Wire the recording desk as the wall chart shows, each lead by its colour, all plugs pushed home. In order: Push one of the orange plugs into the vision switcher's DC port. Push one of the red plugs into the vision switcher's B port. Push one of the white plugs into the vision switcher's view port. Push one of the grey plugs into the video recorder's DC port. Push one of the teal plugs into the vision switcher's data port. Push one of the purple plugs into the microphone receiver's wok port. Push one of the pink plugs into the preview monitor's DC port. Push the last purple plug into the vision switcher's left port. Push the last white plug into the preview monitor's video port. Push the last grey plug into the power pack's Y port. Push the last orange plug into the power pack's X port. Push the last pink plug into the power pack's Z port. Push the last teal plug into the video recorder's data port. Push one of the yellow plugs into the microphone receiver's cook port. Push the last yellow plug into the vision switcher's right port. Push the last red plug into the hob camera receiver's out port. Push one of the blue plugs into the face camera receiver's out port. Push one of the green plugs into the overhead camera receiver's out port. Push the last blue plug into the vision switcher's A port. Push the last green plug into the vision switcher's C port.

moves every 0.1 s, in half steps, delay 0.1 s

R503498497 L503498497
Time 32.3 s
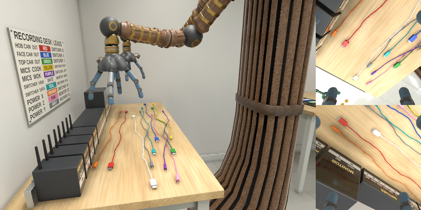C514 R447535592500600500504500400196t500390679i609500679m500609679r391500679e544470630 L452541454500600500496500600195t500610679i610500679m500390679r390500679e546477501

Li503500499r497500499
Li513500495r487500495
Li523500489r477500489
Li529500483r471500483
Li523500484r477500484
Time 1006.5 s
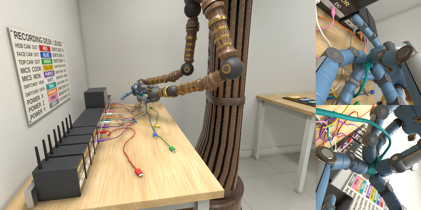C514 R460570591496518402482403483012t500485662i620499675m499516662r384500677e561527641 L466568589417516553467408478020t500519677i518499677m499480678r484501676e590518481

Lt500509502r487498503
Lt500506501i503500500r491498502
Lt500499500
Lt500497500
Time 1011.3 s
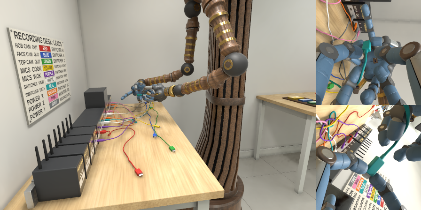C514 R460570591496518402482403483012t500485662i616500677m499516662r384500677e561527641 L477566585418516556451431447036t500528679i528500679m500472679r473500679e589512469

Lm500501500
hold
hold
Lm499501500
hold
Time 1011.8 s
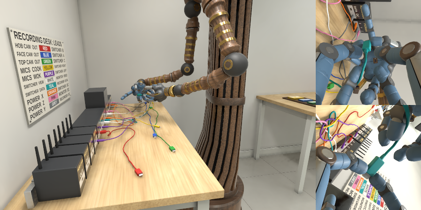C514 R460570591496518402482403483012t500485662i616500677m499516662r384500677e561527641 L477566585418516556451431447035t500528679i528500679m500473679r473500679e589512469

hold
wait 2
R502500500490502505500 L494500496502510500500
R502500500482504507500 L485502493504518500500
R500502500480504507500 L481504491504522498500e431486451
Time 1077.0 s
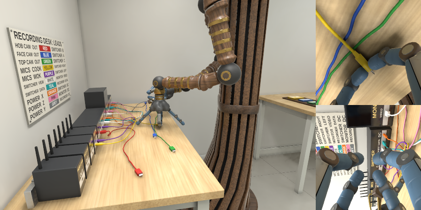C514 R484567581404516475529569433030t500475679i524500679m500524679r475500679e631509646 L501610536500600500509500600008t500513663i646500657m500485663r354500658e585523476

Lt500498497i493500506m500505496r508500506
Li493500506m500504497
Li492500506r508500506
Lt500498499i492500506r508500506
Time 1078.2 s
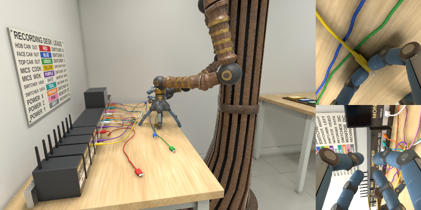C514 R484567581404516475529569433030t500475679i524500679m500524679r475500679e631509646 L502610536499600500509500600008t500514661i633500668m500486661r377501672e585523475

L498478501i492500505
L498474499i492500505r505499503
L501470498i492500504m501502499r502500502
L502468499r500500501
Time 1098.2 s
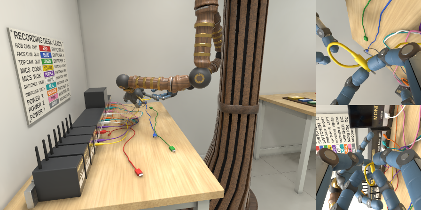C514 R493564585404515475528569434030t500475679i524500679m500524679r475500679e636503653 L470572564526562574489578439006t500512661i615500677m499487661r385500677e552528482

L505490496466502514500
L505490496466502514500
L506488498466504514500
L505488496466502514500
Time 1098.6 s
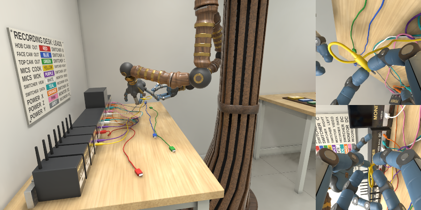C514 R493564585404515475528569434030t500475679i524500679m500524679r475500679e636503653 L471571563519581556481559421006t500512661i615500677m499487661r385500677e552528483

L505490496466502512500
L506490498466502512500
L506490498468502511500
L505494496474502509500
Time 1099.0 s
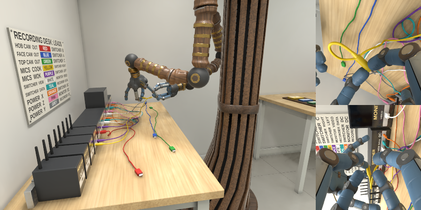C514 R493564585404515475528569434030t500475679i524500679m500524679r475500679e636503653 L471570562513592536476538411006t500512661i615500677m499487661r385500677e550528485

L504494499481502507500
L502496499491500505500
L501498498496500501500
hold
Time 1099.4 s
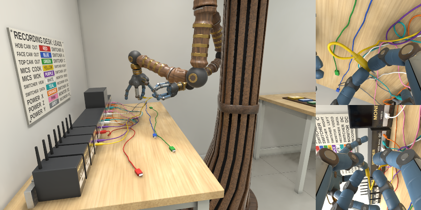C514 R493564585404515475528569434030t500475679i524500679m500524679r475500679e636503653 L471569562508596525474526407006t500512661i615500677m499487661r385500677e549527488

hold
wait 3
B500500502
B500498509
B500494519
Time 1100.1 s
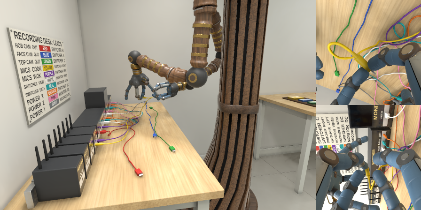C514 R492564585404515475528569434030t500475679i524500679m500524679r475500679e635503653 L471569562509597525474526407006t500512661i615500677m499487661r385500677e549527488

B500491530
B500488541
B501486550
B501484558
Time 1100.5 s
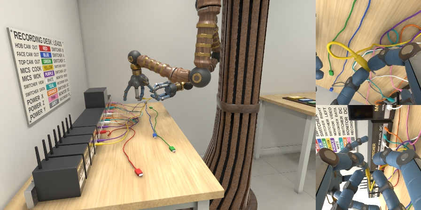C514 R489564579407515465535569437030t500475679i524500679m500524679r475500679e622503663 L471569553506596526484526405006t500512661i615500677m499487661r385500677e557527488

B501482565
B501480571
B501479575
B501478577
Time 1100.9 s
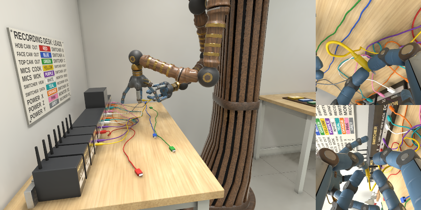C514 R485564567415515450545569444030t500475679i524500679m500524679r475500679e603503672 L471569539502596526501526404006t500512661i615500677m499487661r385500677e566527490

B501477578
B502478578
B502479577
B501480573
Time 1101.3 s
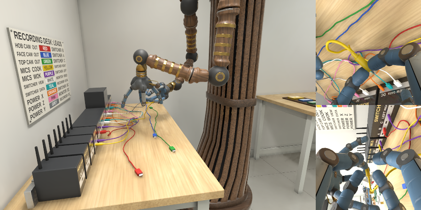C514 R483564551429515431557569456030t500475679i524500679m500524679r475500679e573503681 L476569520495596526524526406006t500512661i615500677m499487661r385500677e580527495

B501481568
B501483561
B501485553
B500487544
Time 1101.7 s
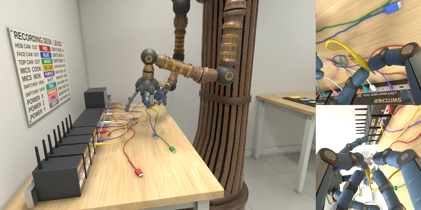C514 R483564536445515418565569469030t500475679i524500679m500524679r475500679e545503682 L483569505490596524543526413006t500512661i615500677m499487661r385500677e590527502

B500490535
B500493525
B500496514
hold
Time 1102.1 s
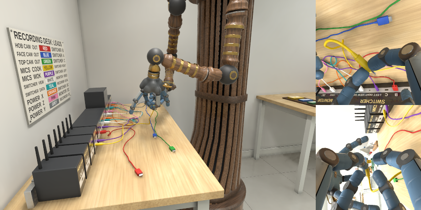C514 R485565529455515412568569477030t500475679i524500679m500524679r475500679e530503680 L489569497487596523552526419006t500512661i615500677m499487661r385500677e596527507

hold
hold
hold
hold
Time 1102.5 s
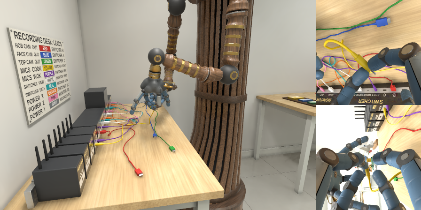C514 R486564529455515412568569477030t500475679i524500679m500524679r475500679e530503680 L489569497487596523553526419006t500512661i615500677m499487661r385500677e596527507

hold
L501498498509500504500
L501500498518500509500
L500502496525498514500
L500500496531498515500
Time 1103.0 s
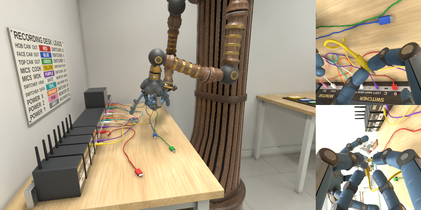C514 R485565529455515412568569477030t500475679i524500679m500524679r475500679e530503680 L489569498483594531551535422006t500512661i615500677m499487661r385500677e598527506

L500500496532498516500
L500502496531498518500
L499502497533498519500
L499502494533498519500
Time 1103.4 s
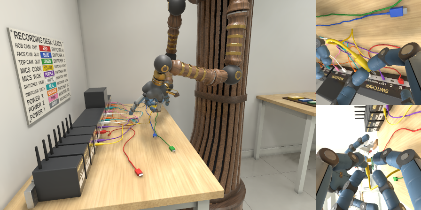C514 R485564529455515412568569477030t500475679i524500679m500524679r475500679e530503680 L488569498474583549548556432006t500512661i615500677m499487661r385500677e600528506

L499502497531498518500
L499502497532496516500
L499502497534496517500
L498502496533496519500
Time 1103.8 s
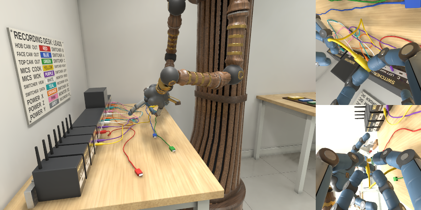C514 R485564529455515412568569477030t500475679i524500679m500524679r475500679e530503680 L487569498463565567540576449006t500512661i615500677m499487662r385500677e601528505

L499502497531496518500
L498502499531496518500
L498504499531496518500
L498504499532496516500
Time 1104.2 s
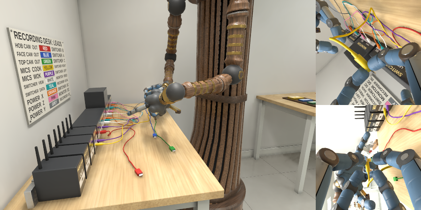C514 R486564529455515412568569477030t500475679i524500679m500524679r475500679e530503680 L485569498454541579530591470006t500512661i615500677m499487662r385500677e600528505

L498504499532496516500
L498502499531496518500t500495497m502508494
L499502502530496517500
L499504502529496514500
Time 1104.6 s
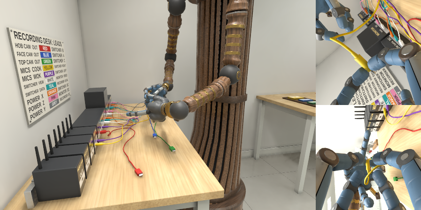C514 R485564529455515412568569477030t500475679i524500679m500524679r475500679e530503680 L484569497448515584518598494006t500512661i615500677m499487662r385500677e596527503

L497502501525496514500
L500500500518496509500
hold
L503500499
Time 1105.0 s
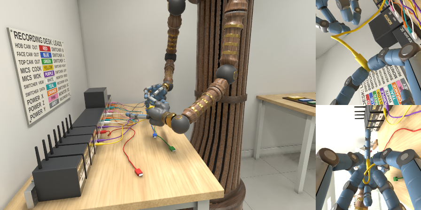C514 R485564529455515412568569477030t500475679i524500679m500524679r475500679e530503680 L483569498445493583508599514006t500512662i615500677m500487662r385500677e591527502

hold
hold
R489500495t500499500i502500500m500501500r499500500
R476504489 Lm500508494
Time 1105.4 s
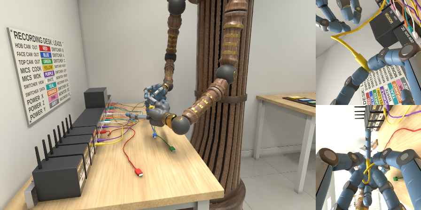C514 R485565529455515412568569477030t500475679i524500679m500524679r475500679e530503680 L483569498445493583508599513006t500512662i615500677m500487662r385500677e591527502

R465506484i501500500
R460506481
R464506474
R475506469
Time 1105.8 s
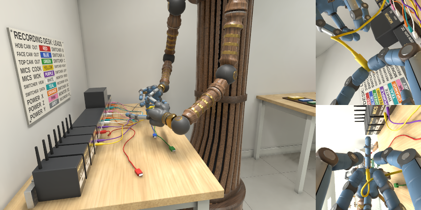C514 R477566525455515412568569477031t500475679i526500679m500525679r474500679e526505677 L483569498445494583508599513006t500512662i615500677m500487662r385500677e591527502

R496504469
R515500467
R524500470
R527500472
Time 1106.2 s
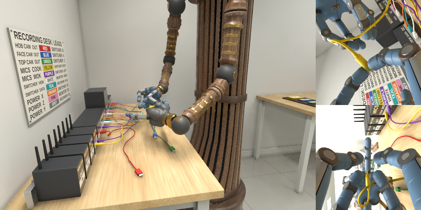C514 R477567517455515412568569477031t500475679i526500679m500525679r474500679e528510670 L483569498445494583508599513006t500512662i615500677m500487661r385500677e592527502

R530502476
R528500475
R527500480
R527498484
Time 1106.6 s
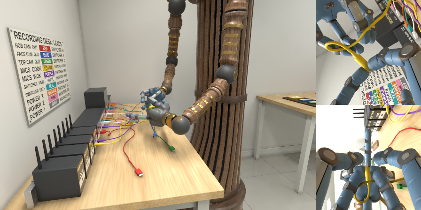C514 R482567512455515412568569477031t500475679i526500679m500525679r474500679e531512667 L483569498445493583508599513006t500512662i615500677m500487661r385500677e591527502

R527498484
R526498486m499501500
R517500492
hold
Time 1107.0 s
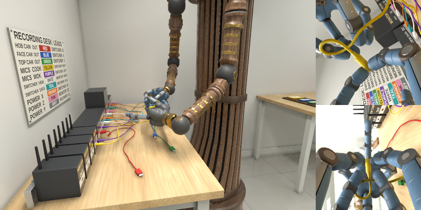C514 R487567509455515412568569477031t500475679i526500679m500525679r474500679e535514664 L483569498445493583508599513006t500512662i615500677m500487661r385500677e591527502

Lt500494496m499508495
hold
R502498501m500501500
hold
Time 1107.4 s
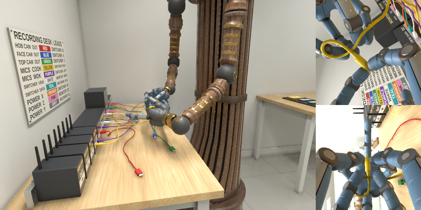C514 R487567509455515412568569477032t500475679i526500679m500526679r474500679e535514664 L483569498445493583508599513006t500512662i615500677m499487662r385500677e591527502

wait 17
Rm500500501
hold
hold
hold
Rt500501500i499500500m500499500
R500498512r501500500
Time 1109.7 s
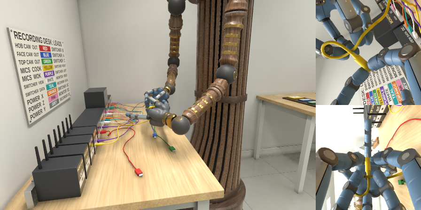C514 R487567509455515412568569477032t500475679i526500679m500526679r474500679e535514664 L483569497445493583508599513006t500512662i615500677m499487662r385500677e591527502

R499496523
R499494535501498498500
R501494543
R510490551e489472543
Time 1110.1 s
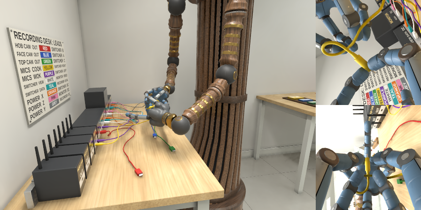C514 R487567513456516412569569478030t500476679i525500679m500524679r475500679e534512668 L483569497445493583508599513006t500512662i615500677m499487662r385500677e591527502

R521488559e492466549
R528486563e492462552 L502498501492502497500
R530486560e492462549 L502496501483504494500
R524486547497500501500e492470538 L502494501474504488500
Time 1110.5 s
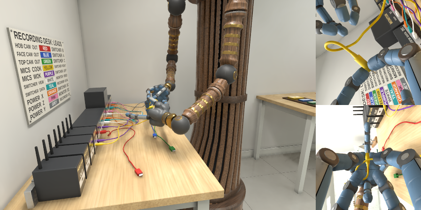C514 R491565526456517412569569479030t500476679i525500679m500525679r475500679e533504679 L483569498445496584509599511006t500512662i615500677m499487662r385500677e592527502

R519492534 L501494498470504483500
R511496517 L503494499469504482500
L500494500468504484500
L502496501468498484500
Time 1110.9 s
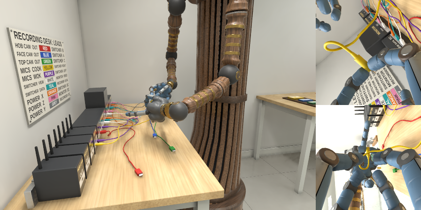C514 R494563533456516412569569478030t500476679i525500679m500525679r475500679e532499685 L483569498449520584520597490006t500512662i615500677m499487662r385500677e596527503

L503496502469492482500
L503494502470488483500
L503494502473484483500
L502496497473484483500
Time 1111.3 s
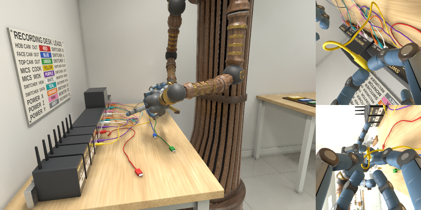C514 R494563533456516412569569478030t500476679i525500679m500525679r475500679e531499685 L483569497449548571536587467006t500512662i615500677m499487662r385500677e606528506

L501496491474484481500
L501500487475484479500
L500502486475484479500
L501502484474484478500
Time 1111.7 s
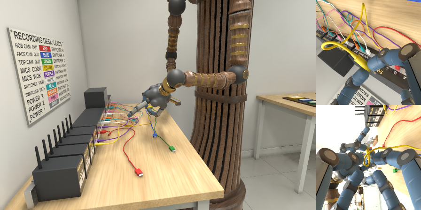C514 R494563533456516412569569478030t500476679i525500679m500525679r475500679e531499685 L483570495450566556551575457006t500512662i615500677m499487662r385500677e609528507

L501504484475484476500
L500506486477484476500
L498506484479484474500
L498508484479484474500t500494495m501508495
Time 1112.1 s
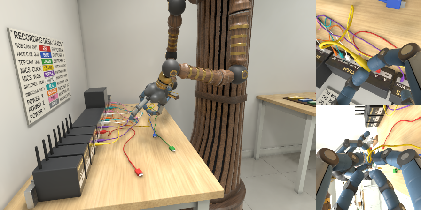C514 R494563533456516412569569478030t500476679i525500679m500525679r475500679e531499685 L483571491457583537568556453006t500512662i615500677m499487662r385500677e607528507

L500510486479484474500
L500510486480484473500
L499512483481484471500
L498512484484484470500
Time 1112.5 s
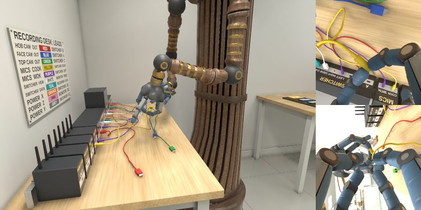C514 R494563533456516412569569478030t500476679i525500679m500525679r475500679e532499685 L483574487472594519583534455006t500512662i615500677m499487662r385500677e600528507

L498514484484482470500
L499516483484482470500
L499520480487482472500
L500526474493474481500
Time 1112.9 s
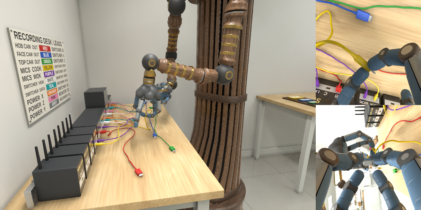C514 R494563533456516412569569478030t500476679i525500679m500525679r475500679e532499685 L483578482491600504593510465006t500512662i615500677m499487662r385500677e588527506

L500532467495468492500
L501538462498464499500
L502542461500464500500
L503546459500464500500
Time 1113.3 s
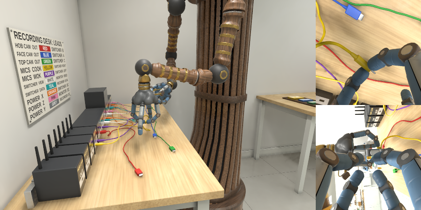C514 R494563533456516412569569478030t500476679i525500679m500525679r475500679e532499685 L483585476500600500599500487006t500512662i615500677m499487662r385500677e582526506

L502548461499464502500
L501550465499466502500
L502552471499470502500
L503548481499482502500
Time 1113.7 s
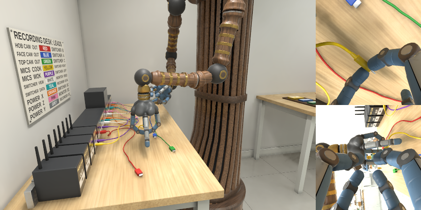C514 R494563533456516412569569478030t500476679i525500679m500525679r475500679e532499685 L482596467500600500599500514006t500512662i615500677m499487662r385500677e579525504

L503544492
L503536499
L503528499499500502500
L503522499
